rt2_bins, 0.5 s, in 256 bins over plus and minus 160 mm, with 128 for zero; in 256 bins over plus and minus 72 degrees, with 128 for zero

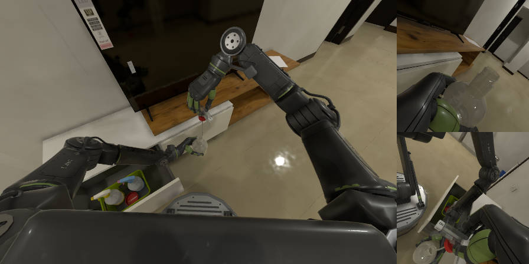R 440 0 775, 0 0 -100, -54 84 0, 14, tips 15 31 125, 22 60 127, 4 60 125, -12 60 121, -27 55 109. L 438 -3 489, -5 -94 -34, -100 5 0, 66, tips 15 -7 124, 21 -89 126, 4 -87 125, -13 -88 122, -28 -86 110. Base. Camera 94 3 1138, 57 2 -82, 4 -100 0

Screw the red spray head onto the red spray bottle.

0 130 134 127 128 129 129 254 128 128 128 128 128 128 128 128 128 128 127 128 128 128 128 128 128 128 128 128 128 118 128 128 128 128 128 128 128 128 128 128 128 128 128 128 128 128 128 128
